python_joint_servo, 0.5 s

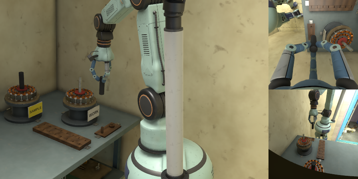R joints 52 1 118 7 57 2, 232 -290 274, 0 0 -100, 54 -84 0, 17, tips 0 -15 146, 14 8 145, -15 9 145. Torso joints 288. Base. Camera 6 1157 806, 5 -93 -37, -99 -8 7
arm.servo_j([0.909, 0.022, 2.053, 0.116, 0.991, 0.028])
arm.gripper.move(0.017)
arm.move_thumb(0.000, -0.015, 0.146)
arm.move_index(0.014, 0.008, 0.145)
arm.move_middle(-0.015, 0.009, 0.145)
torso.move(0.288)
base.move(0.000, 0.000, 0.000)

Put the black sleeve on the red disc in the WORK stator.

arm.servo_j([0.886, 0.255, 1.616, 0.102, 1.196, 0.077])
arm.gripper.move(0.002)
arm.move_thumb(0.000, -0.002, 0.139)
arm.move_index(-0.002, -0.001, 0.136)
arm.move_middle(0.002, -0.001, 0.136)
